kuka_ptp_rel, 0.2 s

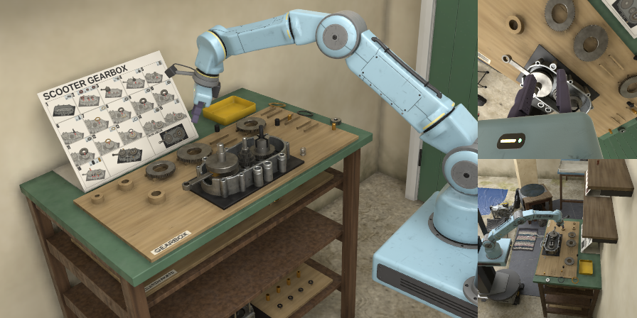R joints -6 47 15 59 -18 64 131, 742 185 206, 28 25 -93, 71 -70 2, 35. Torso joints 491. Camera -304 1112 847, 60 -62 -50, -75 -66 -8

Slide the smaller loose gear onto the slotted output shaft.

PTP_REL {A1 -2.40, A2 5.93, A3 -0.58, A4 -7.13, A5 1.26, A6 -2.70, A7 2.88}
